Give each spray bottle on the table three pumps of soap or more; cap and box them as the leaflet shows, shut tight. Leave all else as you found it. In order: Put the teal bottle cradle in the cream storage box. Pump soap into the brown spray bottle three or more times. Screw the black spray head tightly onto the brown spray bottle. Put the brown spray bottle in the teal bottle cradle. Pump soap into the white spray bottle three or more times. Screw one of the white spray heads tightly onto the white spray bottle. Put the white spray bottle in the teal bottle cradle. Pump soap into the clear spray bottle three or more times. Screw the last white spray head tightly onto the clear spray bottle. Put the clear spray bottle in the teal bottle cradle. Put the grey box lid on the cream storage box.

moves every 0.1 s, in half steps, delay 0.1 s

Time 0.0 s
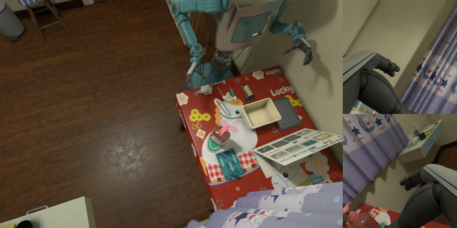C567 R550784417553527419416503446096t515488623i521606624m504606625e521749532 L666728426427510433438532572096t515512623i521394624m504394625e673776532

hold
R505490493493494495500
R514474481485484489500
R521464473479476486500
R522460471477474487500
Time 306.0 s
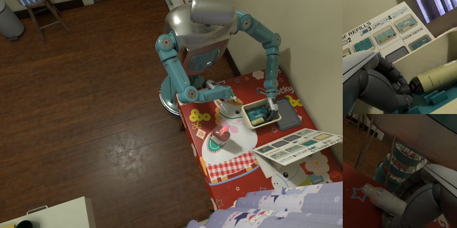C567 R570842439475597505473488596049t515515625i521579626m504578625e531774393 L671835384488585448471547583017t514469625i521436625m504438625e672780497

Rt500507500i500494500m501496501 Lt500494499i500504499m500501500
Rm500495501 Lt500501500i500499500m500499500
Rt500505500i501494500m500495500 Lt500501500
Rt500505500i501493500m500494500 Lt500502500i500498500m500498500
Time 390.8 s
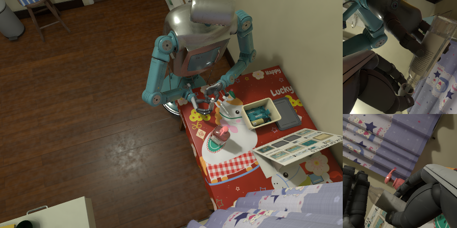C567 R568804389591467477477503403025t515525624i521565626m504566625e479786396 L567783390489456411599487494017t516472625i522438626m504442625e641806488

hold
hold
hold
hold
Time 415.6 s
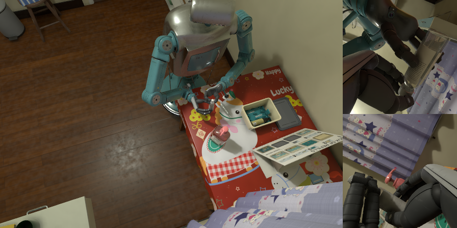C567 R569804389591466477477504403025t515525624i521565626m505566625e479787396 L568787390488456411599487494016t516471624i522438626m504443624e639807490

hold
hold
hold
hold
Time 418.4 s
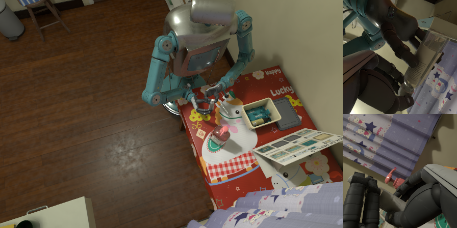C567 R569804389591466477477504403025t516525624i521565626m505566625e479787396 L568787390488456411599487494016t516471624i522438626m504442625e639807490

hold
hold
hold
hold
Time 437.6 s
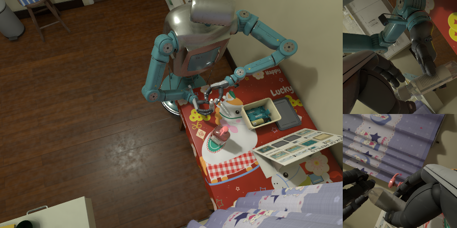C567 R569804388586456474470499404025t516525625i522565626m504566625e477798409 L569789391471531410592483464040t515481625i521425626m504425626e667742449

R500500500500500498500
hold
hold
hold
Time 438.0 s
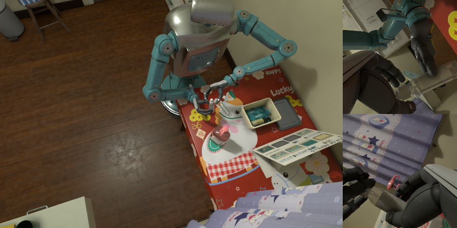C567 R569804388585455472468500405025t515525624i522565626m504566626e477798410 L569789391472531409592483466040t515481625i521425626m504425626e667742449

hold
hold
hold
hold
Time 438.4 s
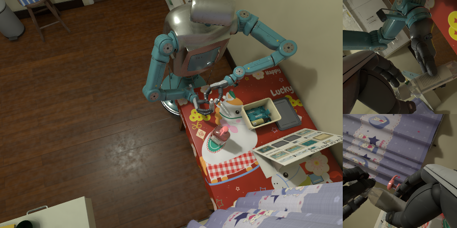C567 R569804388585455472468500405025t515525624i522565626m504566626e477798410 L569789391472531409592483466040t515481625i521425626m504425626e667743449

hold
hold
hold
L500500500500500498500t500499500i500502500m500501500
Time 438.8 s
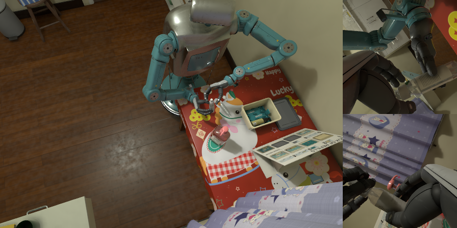C567 R569804388585455472469500405025t515525624i522565626m504566626e477798409 L569789391472531409592483466040t515481625i521425626m504425626e667742449

Rt504520495i498485495 L498498500497500495500t500495500i500507500m500505500
L496496501494500489500
Lt500495500i500507500m500505500
Lt500495500i500507500m500505500
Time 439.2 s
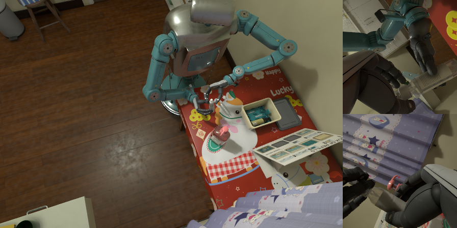C567 R569804388585455472469500405025t516525625i521565626m504566625e477798409 L568788391473530408592478466033t515477625i521430626m504429626e666740447

Lt500495500i500507500m500505500
Lt500495500i500507500m500505500
Lt500495500m500506500
Lt500500499i500502499m500505500
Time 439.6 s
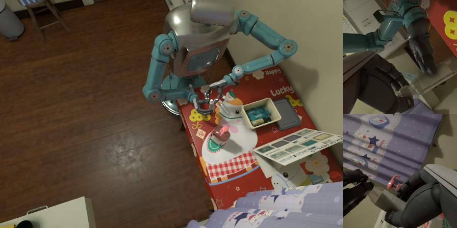C567 R569804388585455472469500405025t516525625i520565626m504566625e477798409 L568788391474530408591477466022t515473625i521437626m504435626e665740447

Lm500506500
Rt501520494 Lt500494498i500507498m500501499
Lt501485497i500510498m500502499
R500500500498498500500 L500500500500502500500t502478494i499514496m500503497
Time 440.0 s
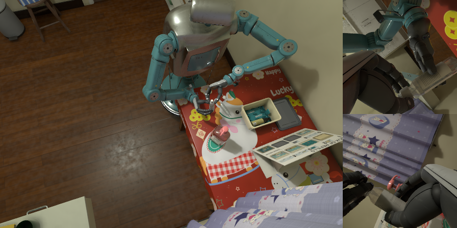C567 R569804388585455472469500405025t516525625i520565626m504566625e477798409 L568788391474530408591477466020t515474624i521439626m504439626e665740447

R499500496497486503500 L502500500502508498500t502478494i499514495m500505497
R499500494495472503500 L503500497503512497500i499515494m500506497
R496498493493464504500 L502500498503516497500t501481494
R497500495491462504500 L502500498504516499500
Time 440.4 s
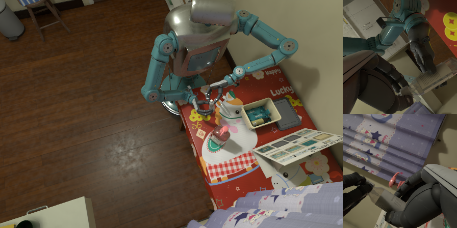C567 R569804387588456482478497402025t516525625i520565626m504566625e475795407 L568788391470531410589476462016t516470624i521439626m504438625e665737447

R499500494491462504500 L504500499504516499500i499515495
R501500494491462504500 L503500497503516497500
R501498494491462504500e494460464 L503500497503516497500
R500498492491462504500 L503500497503516497500
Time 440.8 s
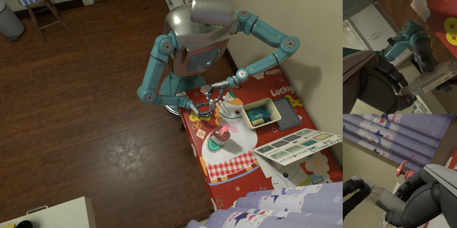C567 R569804387590458509506491401025t516526625i520565626m504566625e471788401 L568788391459534415584477451016t515470624i521439626m504439625e665733447

R501498494491462504500 L503500497504516499500
R501498494493462504500 L503500497504516499500
R503498493493462504500 L502500498503516497500
R503498493491462504500 L503500497503518497500
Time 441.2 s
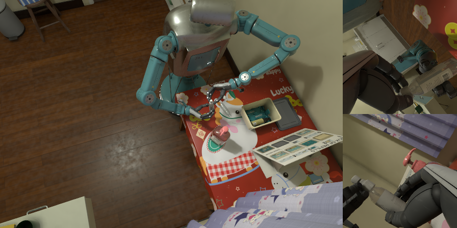C567 R569804387585461536533485407025t515526624i520565626m504566625e471781394 L569788391450536421577478441016t515470624i521439626m504439625e664730446

R503498493491464504500 L503500497503518497500
R505498495491464504500t501520494 L502500498503516497500
R505498495491462504500 L502500498503516497500
R505498495491462504500 L503500497504516499500e485486489
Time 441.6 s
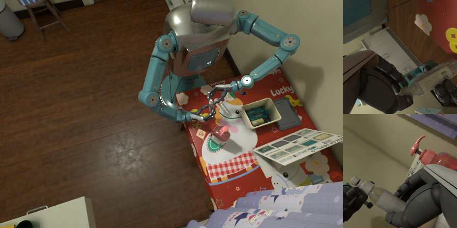C567 R570804387573467560557481420025t515526624i520565626m504566626e476776389 L569788391441539429569478431016t515470624i521439626m504439625e662728445

R505498495493462504500 L501500496504516499500
R505498497493462504500 L501500496503516497500
R505498497491464504500 L502500498503516497500
R507498496491464504500 L503500497504516499500
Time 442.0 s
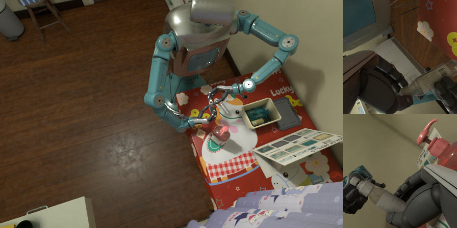C567 R570804386554473580577479440025t514526624i520565626m504566626e485772385 L569788391434542438560479423016t515470624i521439626m504439625e659725442

R507498496491462504500 L502500498504516499500
R506498499493464504500 L502500498502516498500
R504498499495478503500 L502500498502510498500
R502498502498492500500
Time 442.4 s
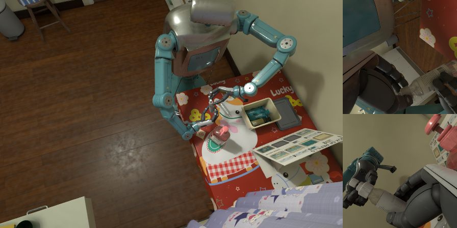C567 R570804386532479593591478464025t513526624i520565626m504566626e497772383 L569788390428544447550481416015t515469624i521439626m504439625e656725440

Lt501483495i499517494
L500500500
R500500500t505520495
hold
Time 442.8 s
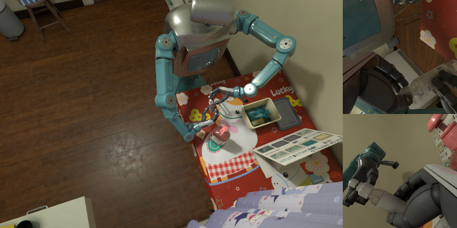C567 R570804386529480594592478467025t513526624i520565626m504567626e499772383 L569788390427545448549481415015t515469624i522439627m504439625e656725439

hold
hold
hold
hold
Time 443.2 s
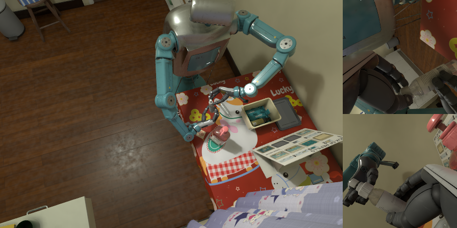C567 R570804386529480594592478467025t513525625i520565626m504566626e499772383 L569788390427545448549481415015t515469624i522439627m504439625e656725439

hold
hold
hold
hold
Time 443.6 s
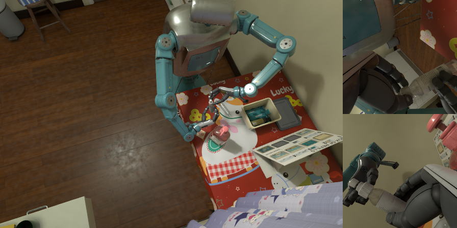C567 R570804386529480594592478467025t513525625i520565626m504566626e499772383 L569788390427545448549481415015t515469624i522439627m504439625e656725439

hold
hold
hold
Rt506520494
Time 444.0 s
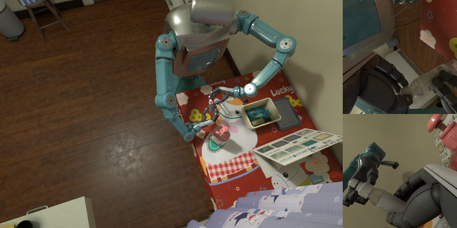C567 R570804386529480594592478467025t513525625i520565626m504566626e499772383 L569788390427545448549481415015t515469624i522439627m504439625e656725439

hold
hold
Li498518493
hold
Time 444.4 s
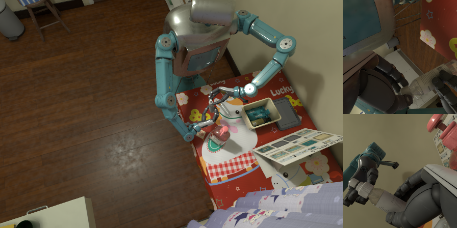C567 R570804386529480594592478467025t514525625i520565626m504566625e499772383 L569788390427545448549481415015t515469624i522439627m504439625e656725439

hold
hold
hold
hold
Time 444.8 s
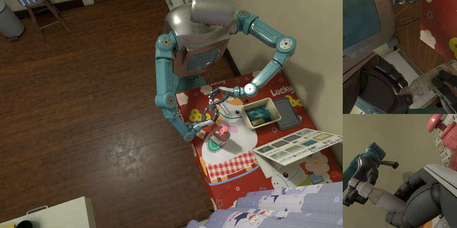C567 R570804386529480594592478467025t514525625i520565626m504566625e499772383 L569788390427545448549481415015t515469624i521439626m504439625e656725439

hold
hold
hold
hold
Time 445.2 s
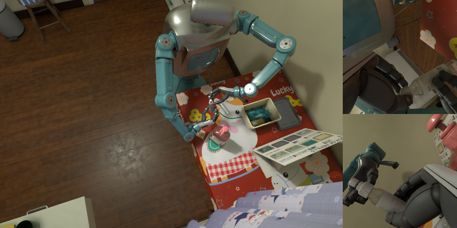C567 R570804386529480594592478467025t514525625i520565626m504566625e499772383 L569788390427545448549481415015t515469624i521439626m504439625e656725439

Lt500491498i500510497m500503499
Lt500499500i500501500m500501500
Lt500501500i500499500m500499500
Lt500501500i499498500m500498500
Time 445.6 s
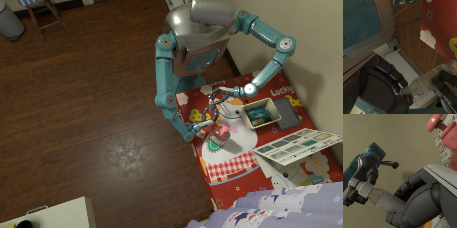C567 R570804386529480594592478467025t514525625i520565626m504566625e499772383 L569788390427545448549481415016t515470624i521438627m504439625e656725439

Lt500502500i500498500m500497500
Lt500502500i500497500m500497500
Lt500508500i500490499m500492500
Lt500513500i500489499m500490500
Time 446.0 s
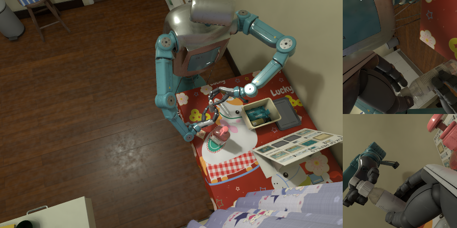C567 R570804386529480594592478467025t515525624i520565626m504566625e499772383 L569788390427545448549481415022t515472624i521436627m504436625e656725439

Lt500513499i500491499
Lt500505499
Lt500498500i500499500
hold
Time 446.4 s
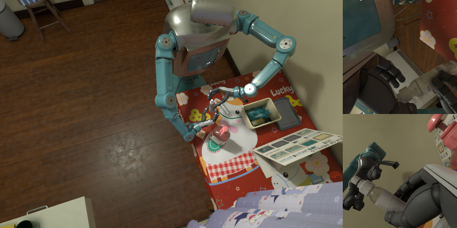C567 R570804386529480594592478467025t517525625i520565626m504565625e499772383 L569788390427545448549481415044t515485624i521425626m504426625e655725439

hold
Rt501520494i500485495
hold
hold
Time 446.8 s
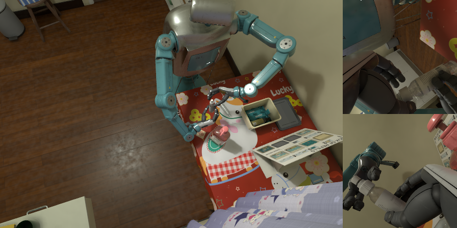C567 R570804386529480594592478467025t517525625i520565626m504565625e499772383 L569788390427545448549481415040t515481624i521425626m504426625e655725439

hold
hold
hold
hold
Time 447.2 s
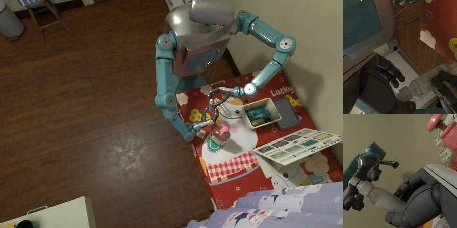C567 R570804386529480594592478467025t516525624i521565626m504566625e499772383 L569788390427545448549481415040t515481624i521425626m504426625e655725439

hold
hold
hold
hold
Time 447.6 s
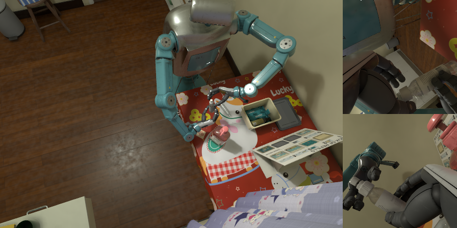C567 R570804386529480594592478467025t516525624i521565626m504566625e499772383 L569788390427545448549481415040t515481624i521425626m504426625e655725439

L496500501497486503500
L492500500495470503500
L490498502495464503500
L492498502494468501500
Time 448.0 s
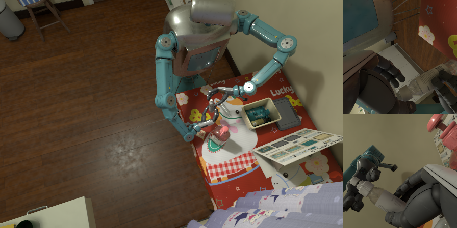C567 R570804386529480594592478467025t516525624i521565626m504566625e499772383 L568788390432543440558480421040t515481624i521425626m504426625e658725441

L496500501496480501500
hold
hold
hold
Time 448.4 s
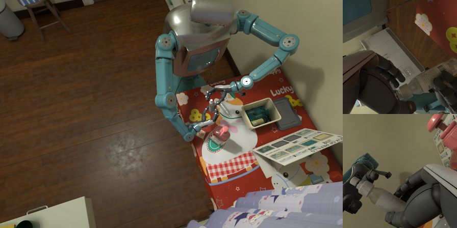C567 R570804386529480594592478467025t516525624i521565626m504566625e499772383 L568788390442540429569478431040t515481624i521425626m504426625e661726443

hold
hold
hold
L502502498t500495500i500506500m501504500
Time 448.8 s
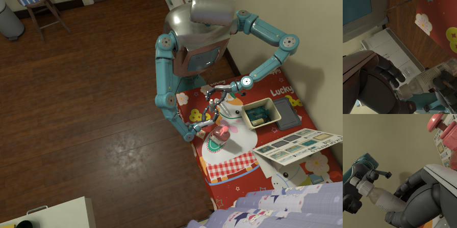C567 R570804386529480594592478467025t516525624i521565626m504566625e499772383 L568788390442540429569478431040t515481624i521425626m504426625e661726443

L502504498m501505500
Lt500495500i500507499
Lt500496500i500507499m500505500
Lt500496500i500506500m500505500
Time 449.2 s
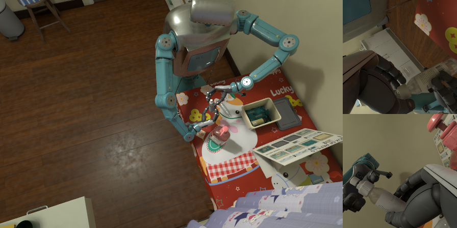C567 R570804386529480594592478467025t516525624i521565626m504566625e499772383 L568788389442540429569478431031t515476624i521431626m504430625e661727443

Lt500496500
Lt500496500i500504500m500505500
Lt500495500i500501500m500505500
Lt500501500
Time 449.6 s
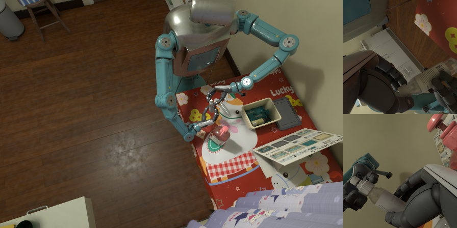C567 R570804386529480594592478467025t516525624i521565626m504566625e499772383 L568788389442540429569478431022t515473625i521436626m504435625e661727443

Rt501520494i500486495 Lt500496499i500503499m500501500
Lt500489497i500508498m500502499
Lt501482495i500512497m500504498
Lt501486496i500510497m500504498
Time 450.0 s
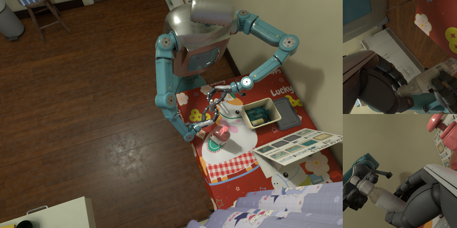C567 R570804386529480594592478467025t515525624i521565626m504566625e499772383 L568788389442540429569478431020t515472625i521437626m504437626e661727443

L502500500t501486496i499510497m500505498
hold
hold
hold
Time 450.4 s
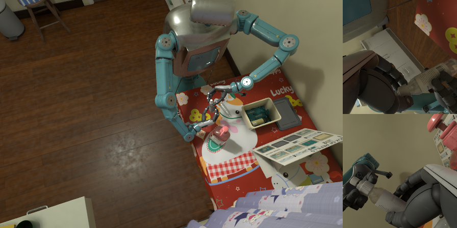C567 R570804386529480594592478467025t515526624i522565626m504566626e499772383 L568788389442540429569478431019t515471624i521437626m504437625e661727443

hold
hold
hold
hold
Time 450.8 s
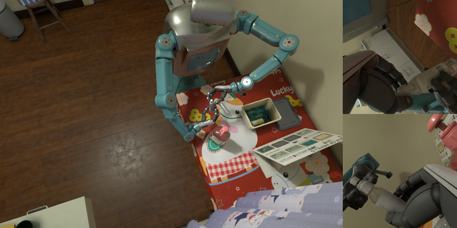C567 R570804386529480594592478467025t515526624i522565626m504566626e499772383 L568788389442540429569478431019t515471624i521437626m504437625e661727443

hold
hold
hold
hold
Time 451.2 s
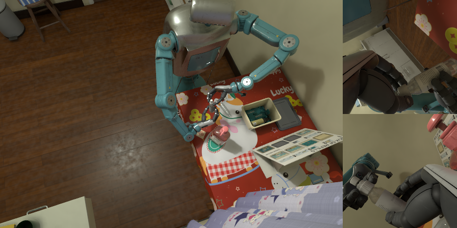C567 R570804386529480594592478467025t515526624i522565626m504566626e499772383 L568788389442540429569478431019t515471624i521437626m504437625e661727443

hold
Rt502523493i499483494m500494498
Rt503528491i499479493m500492498
Rt503529490m500492497
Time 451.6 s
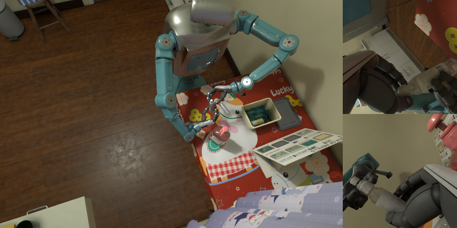C567 R570804386529480594592478467025t515526624i522565626m504566626e499772383 L568788389442540429569478431019t515471624i521437626m504437625e661727443

Ri498479492
Rm500491497
hold
hold
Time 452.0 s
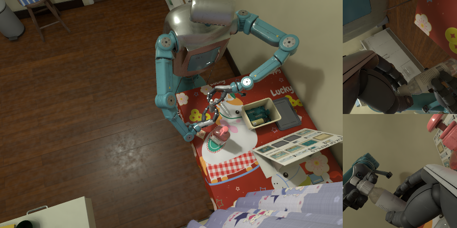C567 R570804386529480594592478467024t515526624i521565626m504566626e499772383 L568788389442540429569478431019t515471624i521437626m504437625e661727443

hold
L502498498504514499500t502484496i500512496m500505498
L503498495508530498500t502479493i500515495m500507497
L505500493510538498500t502478493i499516494
